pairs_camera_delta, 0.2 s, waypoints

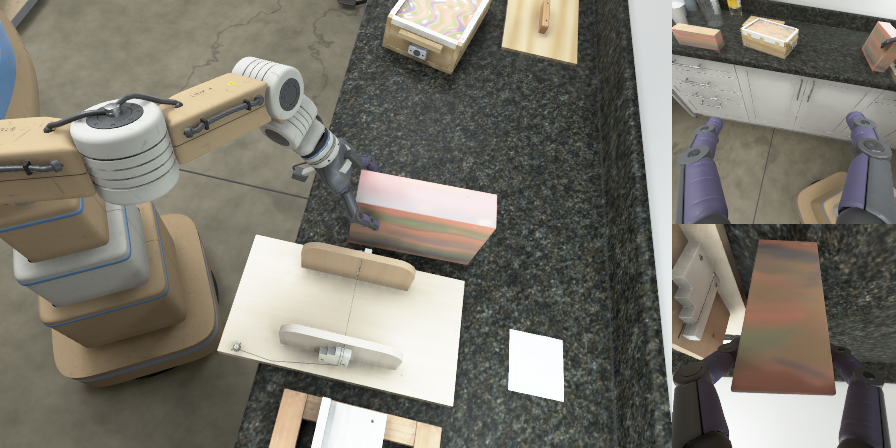R 72 -40 833, 60 48 64, 18 -86 47, 69, tips 0 -45 146, 0 40 147. L -432 -652 934, 83 35 44, -5 82 -57, 126, tips 0 75 146, 0 -74 147. Camera 831, 6 -46 -88

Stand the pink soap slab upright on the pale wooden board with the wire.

R: position x=+0 y=+0 z=+0 grip=-4 thumb thumb_x=+0 thumb_y=+4 thumb_z=+0 index index_x=+0 index_y=+0 index_z=+0 | L: position x=+0 y=+0 z=+0 rotation rx=+0.1 ry=+0.0 rz=+0.0
